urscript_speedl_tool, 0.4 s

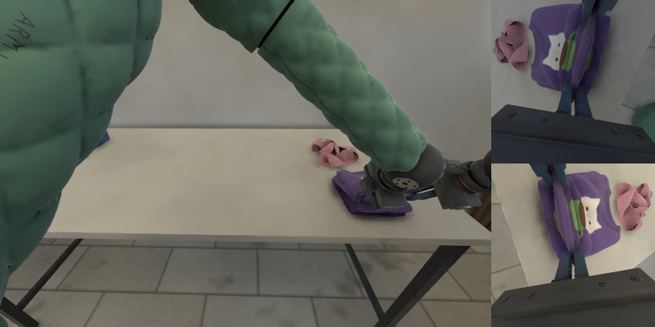R 458 367 419, -22 82 54, -1 -55 84, 7. L 337 366 419, 16 82 54, 1 55 -84, 8. Base. Camera 443, 0 53 85, 100 1 0

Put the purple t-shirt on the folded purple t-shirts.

speedl(in_tool([-0.001, -0.025, 0.008, -0.05, 0.00, -0.01]), a=5) # right
rq_move(245) # right
speedl(in_tool([-0.001, 0.026, 0.007, 0.05, 0.00, 0.01]), a=5) # left
rq_move(245) # left
set_base([0.000, 0.000, 0.000])
